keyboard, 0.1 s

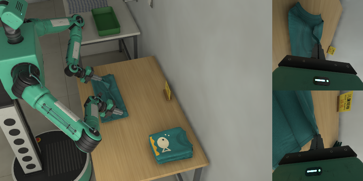R -131 1397 1256, 76 61 21, 60 -79 15, 3. L -282 1368 1541, 79 58 22, 56 -82 15, 2. Base. Camera 1438, -2 69 72, 100 3 0

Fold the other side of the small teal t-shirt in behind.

R> x3 L> a2 f4 s1 l1
